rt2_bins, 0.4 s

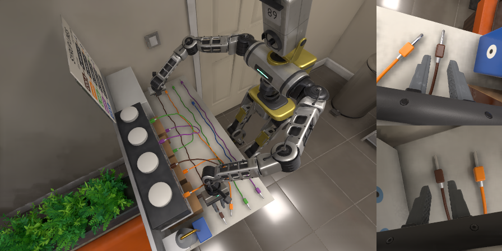R 556 -460 913, 5 -50 -86, -100 3 -7, 27. L 579 361 915, 7 50 -86, 100 -3 6, 27. Base. Camera 660 432 1821, -16 -50 -85, -88 47 -12

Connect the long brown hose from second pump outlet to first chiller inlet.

0 128 127 128 128 128 128 193 128 128 126 128 128 128 193 128 128 128
